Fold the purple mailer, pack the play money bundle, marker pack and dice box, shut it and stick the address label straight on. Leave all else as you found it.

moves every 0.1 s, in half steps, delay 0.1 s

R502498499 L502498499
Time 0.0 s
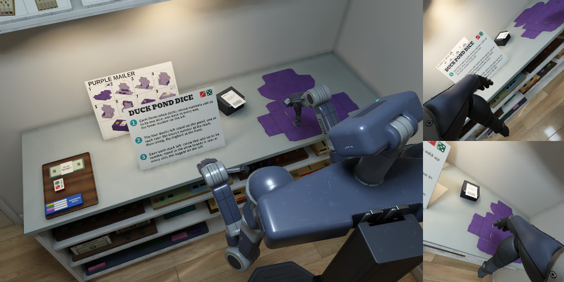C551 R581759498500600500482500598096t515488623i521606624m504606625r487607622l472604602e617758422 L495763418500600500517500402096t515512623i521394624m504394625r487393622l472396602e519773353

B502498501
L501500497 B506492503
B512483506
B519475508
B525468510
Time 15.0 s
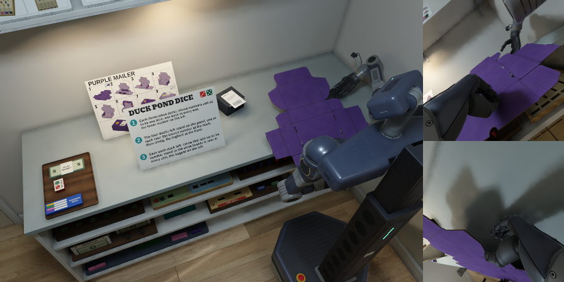C551 R655804586415510448490593535039t515520625i521574625m504574625r488575622l472577609e693784526 L644824505488579560515561422000t514458623i522449625m505450625r488449622l472447610e578820440

R476482472508502502500
R465492478
R461498483
R460500485
R459498484
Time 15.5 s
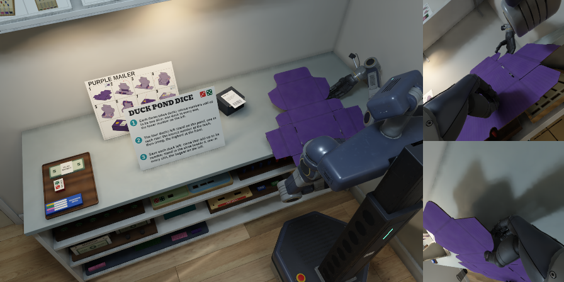C551 R647801580414512450489591540039t515520625i521574625m504574625r488575622l472577609e688793521 L643824505488579560515561422000t515458623i522449625m505450625r488449622l472447610e578820440

R459498484
R459498484
R464500484
R478500489
R491498496
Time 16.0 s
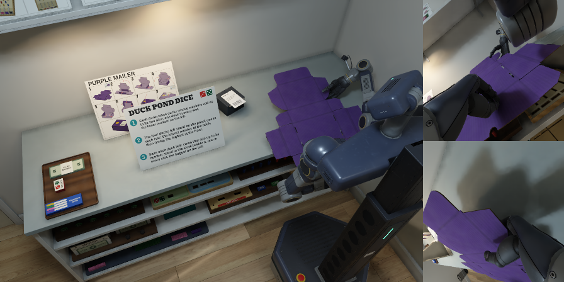C551 R637801577414512450489591539039t515520625i521574625m504574625r488575622l472577609e683796518 L643824505488579560515561422000t515458623i522449625m505450625r488449622l472447610e578820440

hold
hold
Rt500506500i500495500m500495500r500495500l500497500
Rt500507500l500496500
Rt500507500i500495500m500495500r500495500l500496500
Rt500505500i500495500m500495500r500495500l500495500
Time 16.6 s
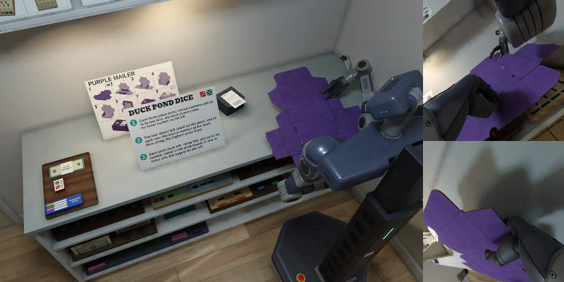C551 R636801577414512450489591539031t515524625i521570626m504570625r488571622l472574609e682797518 L643824505488579560515561422000t515458623i522449625m505450625r488449622l472447610e578820440

Rt500505500i500495500m500495500r500495500l500495500
Rt500505500i500494500m500495500r500495500l500495500
Rt500505500i500494500m500494500r500495500l500494500
Rt500505500i500494500m500494500r500495500l500494500
Rt500505500i500494500m500494500r500494500l500494500
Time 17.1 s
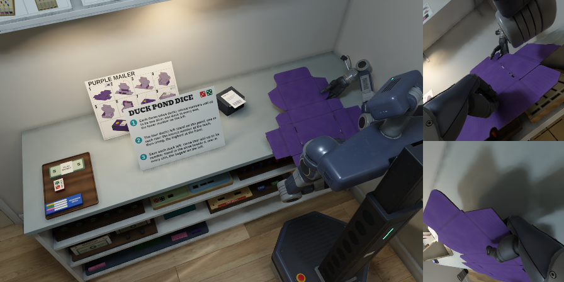C551 R636801577414512450489591539015t515532625i521562626m504562626r488564622l472566610e682797518 L643824505488579560515561422000t515458623i522449625m505450625r488449622l472447610e578820440

Rt500505500i500494500m500494500r500494500l500494500
Rt500505500i500494500m500494500r500494500l501494500
Rt500505500i500494500m500494500r500494500l501494500
Rt500502499i500497499m500499499r500492500l500492500 Lt501498499
Rt501514494i499492496m500497497
